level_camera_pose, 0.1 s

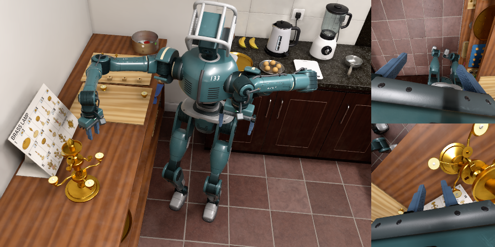R -367 1121 1108, -2 100 0, -49 -1 -87, 35. L 242 964 1015, 0 100 0, -94 0 35, 110. Base. Camera 1407, 3 68 73, 100 -4 0
R408780527498600500451499413035 L561741504500600500406500535110 B500500500

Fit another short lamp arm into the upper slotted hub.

R404781533498600501443500418035
